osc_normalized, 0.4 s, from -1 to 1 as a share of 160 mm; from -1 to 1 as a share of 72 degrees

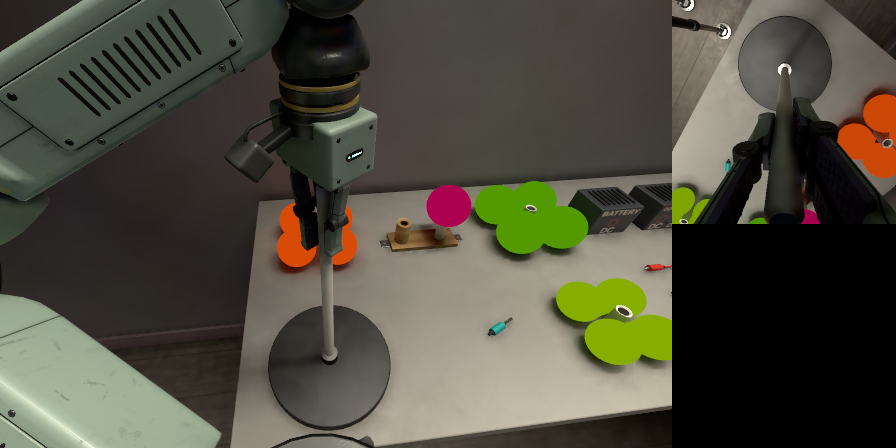R 491 -24 321, 0 -1 -100, 82 57 -1, 14. Base. Head -6 42. Camera 239 -9 566, 74 -8 -67, -11 -99 0

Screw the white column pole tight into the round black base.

[0.000, 0.000, 0.000, 0.005, 0.003, -0.006, 0.53, 0.000, 0.000, 0.000, 0.000, 0.000]
